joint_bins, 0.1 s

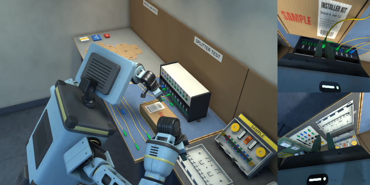R joints 157 75 -83 114 -85 109 -125, 449 -417 272, 37 -10 -92, 29 96 1, 19. L joints 136 29 -90 96 -103 85 -112, 617 119 135, 44 0 -90, -1 100 -1, 11. Torso joints 294. Base. Camera -5 -982 1149, 31 73 -61, 92 -39 0

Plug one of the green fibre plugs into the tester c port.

128 128 128 128 128 128 128 45 125 122 128 108 127 123 115 0 128 128 128 128
